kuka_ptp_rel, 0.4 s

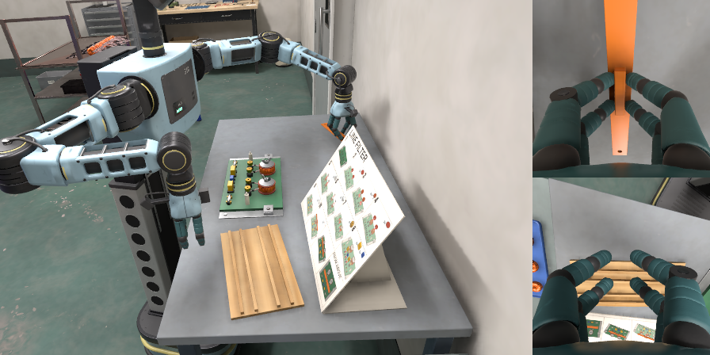R joints 96 108 -99 133 -93 89 87, 301 -401 151, 0 0 -100, -46 89 0, 19, tips 19 -18 131, 19 17 131, -19 18 131, -19 -18 131. L joints 93 44 -111 66 -80 74 -126, 573 331 86, 0 0 -100, -83 -56 0, 10, tips 19 12 131, 19 -14 131, -19 -14 131, -19 12 131. Torso joints 749. Base. Camera 670 -992 713, -25 81 -53, 96 26 -6

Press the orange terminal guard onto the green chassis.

R: PTP_REL {A1 0.01, A2 0.11, A3 0.02, A4 0.09, A5 0.00, A6 0.01, A7 -0.02}
L: PTP_REL {A1 3.59, A2 6.12, A3 -1.44, A4 22.20, A5 -5.13, A6 -0.85, A7 12.81}
L: GRIP(0.0)
